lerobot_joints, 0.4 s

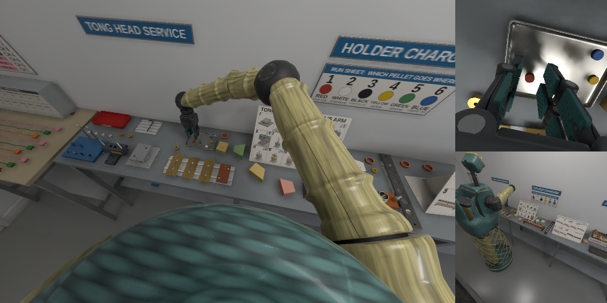R joints 97 -20 50 62 -61 -58 75, 709 363 906, -1 -1 -100, -7 -100 1, 28. Torso joints 798. Base. Camera 121 17 1636, 57 14 -81, 23 -97 0
{"j1.pos": 97.0, "j2.pos": -20.2, "j3.pos": 50.2, "j4.pos": 62.2, "j5.pos": -60.8, "j6.pos": -58.4, "j7.pos": 75.3, "grip.pos": 25, "t1.pos": 797.5, "forward.pos": 0.0, "left.pos": 0.0, "turn_left.pos": 0.0}

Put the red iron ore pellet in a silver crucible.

{"j1.pos": 92.8, "j2.pos": -19.8, "j3.pos": 51.7, "j4.pos": 60.3, "j5.pos": -65.4, "j6.pos": -59.1, "j7.pos": 74.5, "grip.pos": 25, "t1.pos": 795.3, "forward.pos": -0.1, "left.pos": 0.0, "turn_left.pos": 0.0}
